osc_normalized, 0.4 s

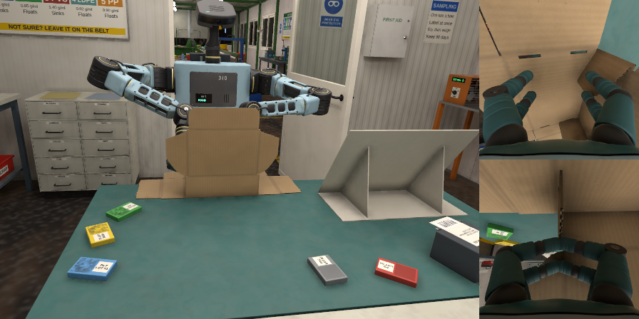R 525 -125 935, 69 0 -72, 0 100 0, 0, tips 19 -4 107, 19 6 108, -19 4 107, -19 -5 107. L 450 73 906, 27 -13 -95, 96 1 28, 76, tips 18 46 131, 19 -46 131, -19 -46 131, -19 46 132. Base. Camera 1522 -133 1347, -93 17 -34, 16 99 4

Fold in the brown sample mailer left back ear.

[0.000, 0.000, 0.000, 0.000, 0.000, 0.000, 1.00, 0.000, 0.000, 0.000, 0.000, 0.000, 0.000, 0.000, 0.000, 0.000, 0.000, 0.000, 0.000, -0.498, -0.182, 0.068, 0.132, -0.117, 0.040, -0.45, 0.000, 0.000, 0.000, 0.000, 0.000, 0.000, 0.000, 0.000, 0.000, 0.000, -0.005, -0.014, 0.000, 0.000, 0.000]
